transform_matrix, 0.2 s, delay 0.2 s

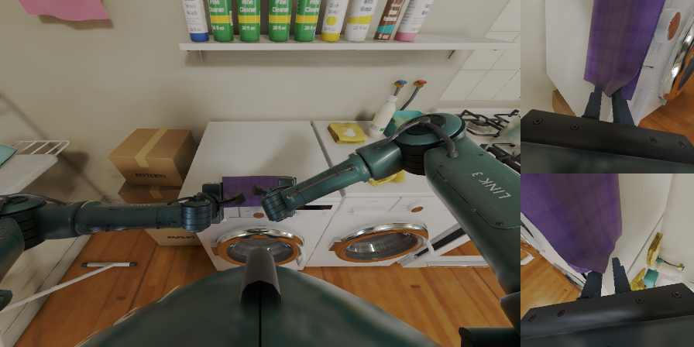R 497 -115 885, 71 -37 -60, 65 -1 76, 18. L 477 128 885, 76 -6 -65, -65 -1 -76, 18. Base. Head 0 45. Camera 111 0 1356, 71 0 -71, 0 -100 0
right matrix: 0.293 0.646 0.705 0.497 0.928 -0.015 -0.372 -0.115 -0.230 0.764 -0.603 0.885; gripper: 0.018
left matrix: -0.041 -0.651 0.758 0.477 -0.998 -0.006 -0.059 0.128 0.043 -0.759 -0.650 0.885; gripper: 0.018
base: 0.000 0.000 0.000
head: 0.000 0.784

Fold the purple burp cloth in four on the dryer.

right matrix: 0.273 0.600 0.752 0.472 0.940 0.000 -0.341 -0.108 -0.205 0.800 -0.564 0.898; gripper: 0.024
left matrix: -0.049 -0.677 0.735 0.457 -0.998 0.007 -0.060 0.137 0.035 -0.736 -0.676 0.909
